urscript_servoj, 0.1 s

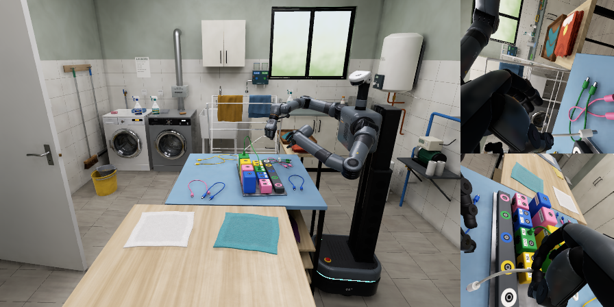R joints 85 59 -73 105 99 -52 -3, 588 -21 205, 0 0 -100, 42 91 0, 0, tips 18 36 108, 24 51 110, 6 45 63, -14 43 56. L joints 25 55 -25 119 -86 49 106, 469 23 191, 55 -36 -75, 26 93 -26, 45, tips 17 -16 124, 26 -77 125, 6 -77 125, -15 -77 121. Torso joints 703. Base. Camera 680 1746 736, 10 -94 -34, -99 -11 0
servoj([1.4824, 1.0365, -1.2746, 1.8344, 1.7328, -0.9001, -0.0495]) # right
rq_move(255) # right
set_thumb([0.018, 0.036, 0.108]) # right
set_index([0.024, 0.051, 0.110]) # right
set_middle([0.006, 0.045, 0.063]) # right
set_ring([-0.014, 0.043, 0.056]) # right
servoj([0.4451, 0.9662, -0.4321, 2.0752, -1.4999, 0.8583, 1.8502]) # left
rq_move(136) # left
set_thumb([0.017, -0.016, 0.124]) # left
set_index([0.026, -0.077, 0.125]) # left
set_middle([0.006, -0.077, 0.125]) # left
set_ring([-0.015, -0.077, 0.121]) # left
set_torso([0.703])
set_base([0.000, 0.000, 0.0000])

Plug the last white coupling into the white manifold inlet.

servoj([1.4817, 1.0346, -1.2742, 1.8300, 1.7354, -0.9011, -0.0531]) # right
set_thumb([0.018, 0.042, 0.105]) # right
set_index([0.023, 0.045, 0.106]) # right
set_ring([-0.013, 0.042, 0.056]) # right
servoj([0.4545, 0.9295, -0.4882, 2.0218, -1.5229, 0.8506, 1.8298]) # left
rq_move(135) # left
set_thumb([0.017, -0.017, 0.124]) # left
set_index([0.027, -0.077, 0.124]) # left
set_ring([-0.016, -0.077, 0.121]) # left
set_base([0.000, 0.000, 0.0004])
